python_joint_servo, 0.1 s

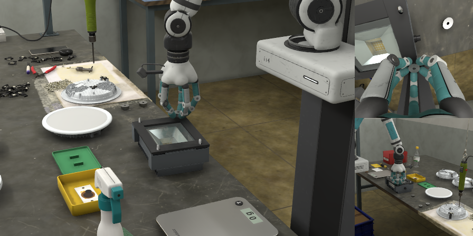R joints 26 21 136 0 23 138, 379 -156 90, 0 0 -100, -96 -26 0, 24, tips 0 -20 146, 20 -5 147, 11 17 146, -12 16 146, -19 -6 146. Torso joints 677. Camera 1080 1187 716, -42 -82 -39, -89 46 0
arm.servo_j([0.458, 0.368, 2.375, 0.002, 0.403, 2.416])
arm.gripper.move(0.024)
arm.move_thumb(0.000, -0.020, 0.146)
arm.move_index(0.020, -0.005, 0.147)
arm.move_middle(0.011, 0.017, 0.146)
arm.move_ring(-0.012, 0.016, 0.146)
arm.move_little(-0.019, -0.006, 0.146)
torso.move(0.677)

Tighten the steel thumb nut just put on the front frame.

arm.servo_j([0.454, 0.366, 2.376, -0.006, 0.404, 1.983])
arm.gripper.move(0.029)
arm.move_thumb(0.000, -0.024, 0.146)
arm.move_index(0.023, -0.007, 0.147)
arm.move_middle(0.013, 0.019, 0.146)
arm.move_ring(-0.014, 0.019, 0.146)
arm.move_little(-0.023, -0.007, 0.146)
